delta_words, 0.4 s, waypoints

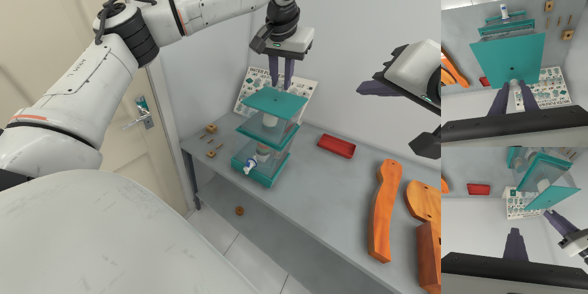R 326 144 350, 17 42 89, -87 -36 34, 0. L 196 198 518, 32 87 38, -77 0 64, 30. Base. Head 41 43. Camera 578, 0 68 73, 100 0 0

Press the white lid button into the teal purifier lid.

R up 1 near 1 L left 12 down 12 near 15 tipaway 0 close 30 B500500500 E498500
